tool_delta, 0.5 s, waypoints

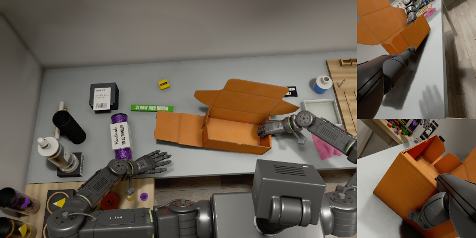R 310 1294 503, -27 96 -1, -96 -27 1, 4, tips 11 30 103, 17 47 105, 3 47 104, -10 47 102, -26 46 92. L -157 1211 333, 15 99 1, -84 14 -53, 23, tips 47 -87 63, 22 -117 86, 3 -129 85, -15 -121 82, -34 -105 70. Base. Camera 2113, -4 91 42, 100 5 0

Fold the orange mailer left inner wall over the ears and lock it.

R500501503499503498496t501526487i500483492m500495498r500499499l503499500 L478552540506493497499t500499499i500500499m501499499r500500500l500500501 B500500500
